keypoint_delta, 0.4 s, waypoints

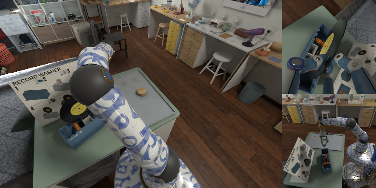R -280 449 392, -51 70 -50, -72 -3 69, 0, tips 0 -11 144, 5 1 144, -5 1 145. Base. Camera 705, 0 75 66, 100 0 0

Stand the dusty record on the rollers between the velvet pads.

R500530501520500480479498519t500522485i471485473m529486473 B500500500
